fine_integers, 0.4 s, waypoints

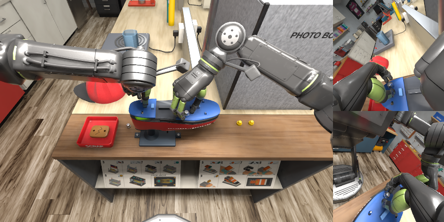R 416 -63 1005, -3 4 -100, -50 87 5, 22, tips 17 29 124, 24 66 125, 6 67 126, -10 40 66, -22 39 59. L 468 74 1006, 3 1 -100, -94 -34 -3, 24, tips 15 -28 125, 24 -66 125, 6 -66 125, -10 -41 65, -22 -39 60. Base. Head 0 50. Camera 101 -1 1387, 64 0 -77, 0 -100 0
41579,-6289,100517,8048,-30196,-674,2220,1674,2937,12393,2392,6641,12544,626,6674,12562,-998,4030,6579,-2171,3896,5916,46843,7359,100577,-25507,17928,-294,2358,1470,-2752,12470,2375,-6587,12519,621,-6632,12539,-979,-4073,6545,-2173,-3896,5992,0,0,0,-9,8724

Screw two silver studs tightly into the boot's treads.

41501,-6277,100287,8074,-30243,-507,2661,1329,2552,12483,2391,6649,12544,623,6668,12565,-1000,4033,6570,-2132,3894,5864,46736,7404,100476,-25530,17846,-223,2426,1486,-2655,12367,2372,-6550,12517,619,-6638,12536,-979,-4072,6551,-2142,-3894,5925,-9,5,2,-4,8722
